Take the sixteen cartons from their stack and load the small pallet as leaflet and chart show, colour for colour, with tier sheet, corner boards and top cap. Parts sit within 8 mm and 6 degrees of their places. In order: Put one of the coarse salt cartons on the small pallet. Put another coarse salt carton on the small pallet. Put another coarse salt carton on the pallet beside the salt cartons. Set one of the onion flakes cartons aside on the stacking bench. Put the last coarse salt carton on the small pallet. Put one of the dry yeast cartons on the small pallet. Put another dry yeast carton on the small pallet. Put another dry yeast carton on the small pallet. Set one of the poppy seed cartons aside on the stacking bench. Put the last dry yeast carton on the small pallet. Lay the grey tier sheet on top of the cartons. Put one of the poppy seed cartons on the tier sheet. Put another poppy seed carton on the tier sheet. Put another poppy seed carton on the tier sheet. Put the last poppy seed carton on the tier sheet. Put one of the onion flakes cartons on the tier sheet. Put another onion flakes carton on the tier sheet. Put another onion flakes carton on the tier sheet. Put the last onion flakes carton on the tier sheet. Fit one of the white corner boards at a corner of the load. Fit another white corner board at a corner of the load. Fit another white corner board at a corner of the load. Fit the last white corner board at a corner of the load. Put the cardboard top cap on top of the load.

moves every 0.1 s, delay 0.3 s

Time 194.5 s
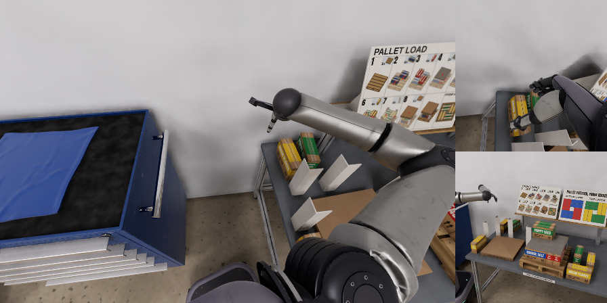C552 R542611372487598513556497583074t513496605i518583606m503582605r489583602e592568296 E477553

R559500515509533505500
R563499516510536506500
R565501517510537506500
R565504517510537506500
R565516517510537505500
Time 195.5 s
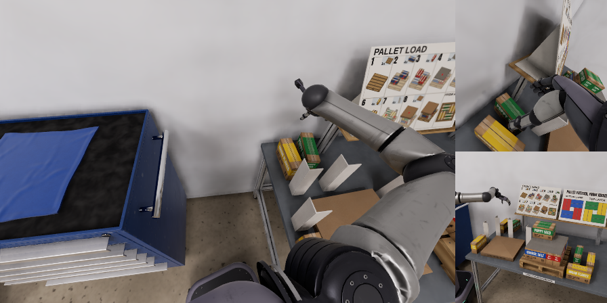C552 R586617385497591541599498512074t513496605i518583606m503582605r489583602e593570295 E477553

R510573501e480516522
R509569500e479519522
R510557500e482521517
R509544500e484517514
R506526499
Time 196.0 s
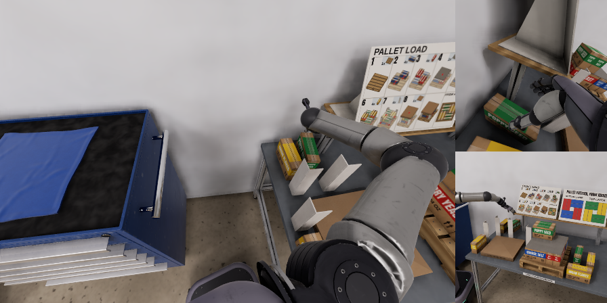C552 R596645388503589546600500494074t513496605i518583606m503582605r489583602e585574304 E477553

R503513499
hold
hold
hold
hold
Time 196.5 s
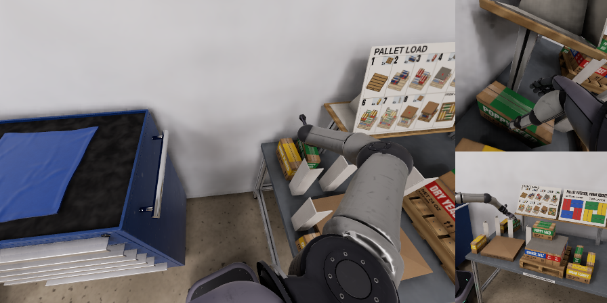C552 R599659388503589546600500494074t513496605i518583606m503582605r489583602e581579307 E477553

R500511501
R501523504
R501532506
R500532506
R500522504
hold
